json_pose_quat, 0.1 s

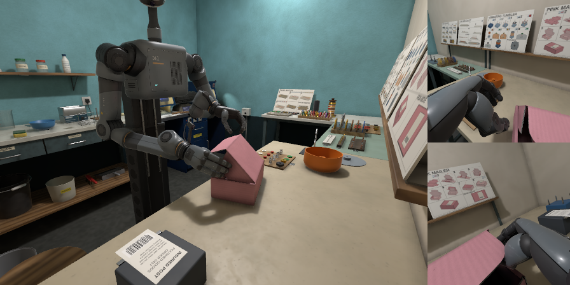R 568 -171 939, 69 56 -46, 69 -69 21, 0, tips 19 41 123, 25 60 126, 6 54 125, -13 49 119. L 462 66 999, 57 -36 -73, -65 -75 -13, 37, tips 17 -20 124, 26 -73 124, 6 -73 125, -15 -73 121. Base. Camera 902 -670 1204, -58 76 -30, 80 61 -1
{"right": {"position": [0.568, -0.171, 0.939], "rotation": [0.113, -0.766, -0.378, -0.507], "gripper": 0.000, "thumb": [0.019, 0.041, 0.123], "index": [0.025, 0.060, 0.126], "middle": [0.006, 0.054, 0.125], "ring": [-0.013, 0.049, 0.119]}, "left": {"position": [0.462, 0.066, 0.999], "rotation": [0.066, 0.864, -0.346, 0.359], "gripper": 0.037, "thumb": [0.017, -0.020, 0.124], "index": [0.026, -0.073, 0.124], "middle": [0.006, -0.073, 0.125], "ring": [-0.015, -0.073, 0.121]}, "base": [0.000, 0.000, 0.000]}

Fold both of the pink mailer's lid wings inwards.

{"right": {"position": [0.568, -0.170, 0.934], "rotation": [0.116, -0.768, -0.381, -0.501], "thumb": [0.019, 0.057, 0.116], "index": [0.024, 0.045, 0.120], "middle": [0.006, 0.047, 0.122], "ring": [-0.013, 0.050, 0.119]}, "left": {"position": [0.460, 0.074, 1.008], "rotation": [0.079, 0.872, -0.380, 0.298], "thumb": [0.017, -0.019, 0.124], "index": [0.026, -0.074, 0.125]}}
